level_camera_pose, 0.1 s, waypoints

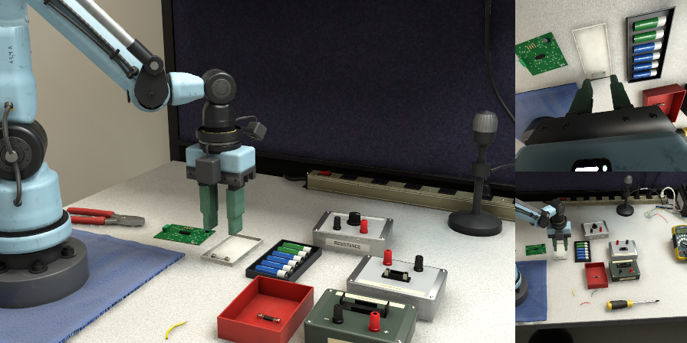R -58 357 864, 1 100 -1, 88 -1 -47, 34. Camera 421, 0 30 95, 100 1 0
R485589466501600499588499453034

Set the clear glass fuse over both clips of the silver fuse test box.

R485596468500600500588500453034
